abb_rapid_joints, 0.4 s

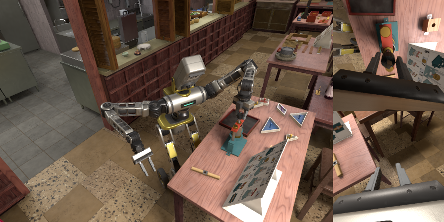R joints 71 113 -77 131 -101 33 17, 393 -402 114, 76 13 -64, 17 -99 0, 38. L joints 149 43 -124 105 -49 92 149, 377 206 256, 1 1 -100, 99 16 1, 41. Torso joints 299. Base. Camera 1043 -550 1009, -74 31 -60, 42 90 -6
T_ROB_R: MoveAbsJ [70.6,112.7,-76.7,131.3,-101.0,32.7,17.3], vmax, fine, tool0;
T_ROB_R: g_MoveTo 37.9;
T_ROB_L: MoveAbsJ [149.1,43.0,-124.2,104.7,-49.4,91.8,148.6], vmax, fine, tool0;
T_ROB_L: g_MoveTo 41.0;
Set_torso [298.8];
Set_base [0.0,0.0,0.0];

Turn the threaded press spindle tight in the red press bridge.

T_ROB_L: g_MoveTo 1.0;
